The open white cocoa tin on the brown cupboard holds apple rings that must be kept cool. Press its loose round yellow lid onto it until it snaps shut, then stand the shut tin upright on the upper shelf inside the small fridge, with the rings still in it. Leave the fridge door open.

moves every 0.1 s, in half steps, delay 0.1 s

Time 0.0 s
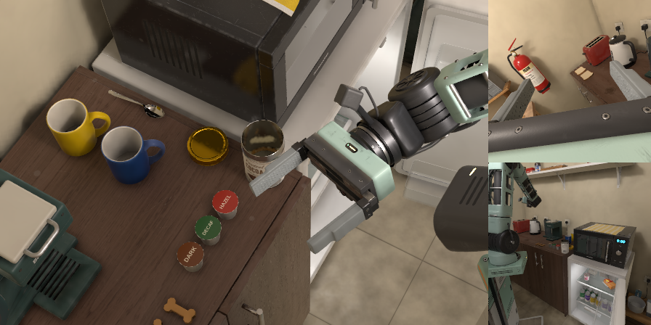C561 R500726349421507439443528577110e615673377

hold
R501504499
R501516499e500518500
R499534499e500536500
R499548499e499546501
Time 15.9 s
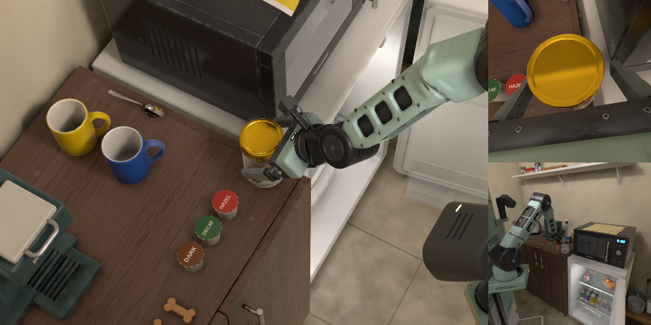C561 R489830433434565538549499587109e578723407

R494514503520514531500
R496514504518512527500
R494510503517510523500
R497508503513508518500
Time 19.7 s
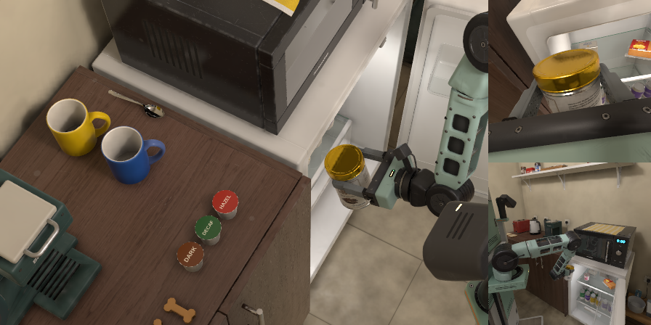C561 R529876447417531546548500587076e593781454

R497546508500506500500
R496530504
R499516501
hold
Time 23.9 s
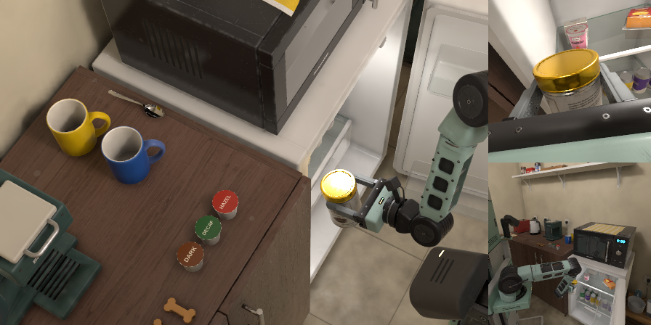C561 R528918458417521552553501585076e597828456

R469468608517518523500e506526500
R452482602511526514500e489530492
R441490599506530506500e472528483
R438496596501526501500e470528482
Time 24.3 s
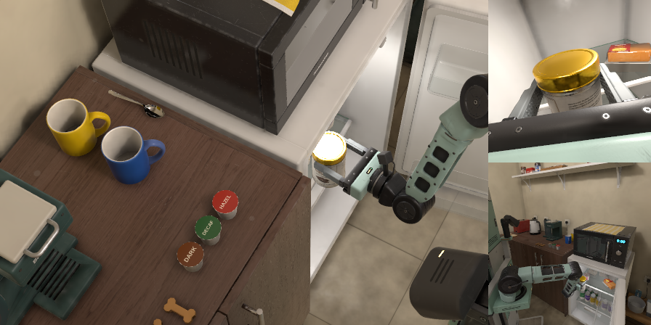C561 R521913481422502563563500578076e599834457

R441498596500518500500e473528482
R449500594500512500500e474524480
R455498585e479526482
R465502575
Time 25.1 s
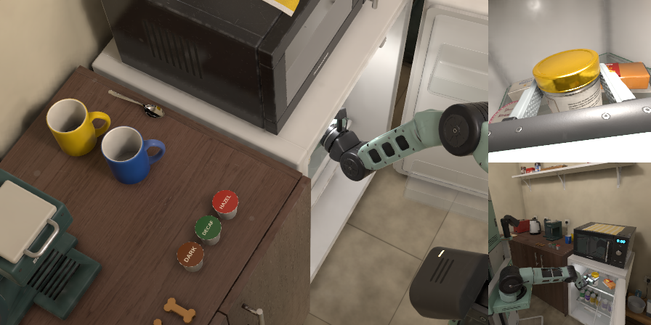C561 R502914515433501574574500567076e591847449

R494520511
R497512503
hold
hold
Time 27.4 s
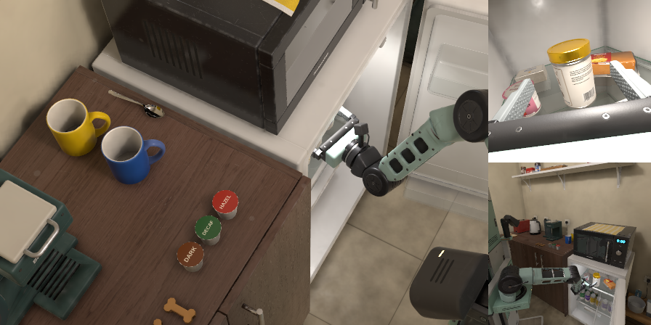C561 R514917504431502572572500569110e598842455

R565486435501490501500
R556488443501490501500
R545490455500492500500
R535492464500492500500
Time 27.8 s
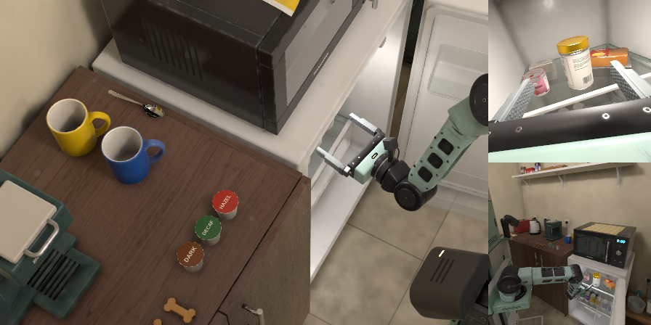C561 R529914489426502567567500574110e605835459

R524494476
R511496489
hold
hold
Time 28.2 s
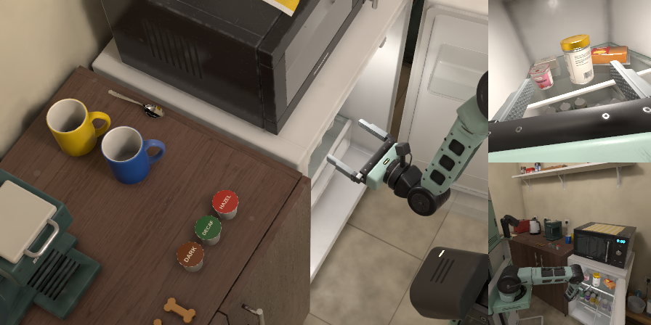C561 R533913485424502565565500576110e608833460

hold
hold
hold
hold
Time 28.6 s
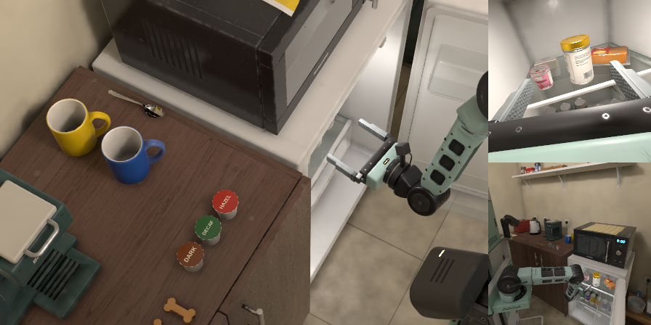C561 R533913486424502565565500576110e608833460

hold
hold
hold
hold
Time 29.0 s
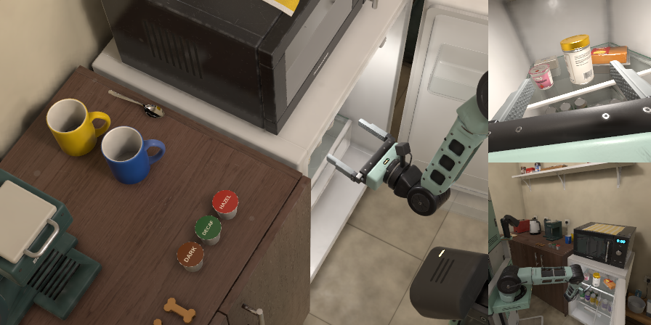C561 R533913486424502565565500576110e608834460

done
